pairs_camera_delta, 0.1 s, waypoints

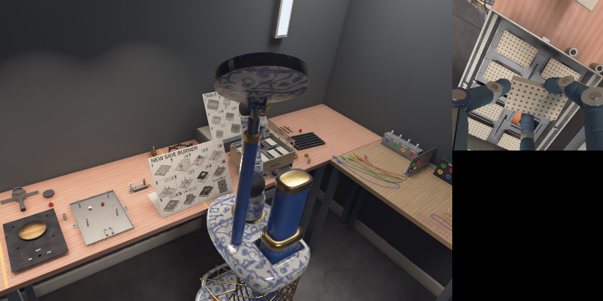R 163 -59 1886, -14 88 45, -55 -44 70, 47, tips 0 -31 146, 28 16 146, -28 16 146. Base. Camera 1202, 8 -82 -57

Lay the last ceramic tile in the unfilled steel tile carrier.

position x=+19 y=-6 z=+27 rotation rx=-0.2 ry=+2.8 rz=+1.2 grip=-14 thumb thumb_x=+0 thumb_y=+5 thumb_z=-2 index index_x=-13 index_y=-5 index_z=-4 middle middle_x=+13 middle_y=-4 middle_z=-4 | base forward=+0 left=+0 turn_left=+0.0
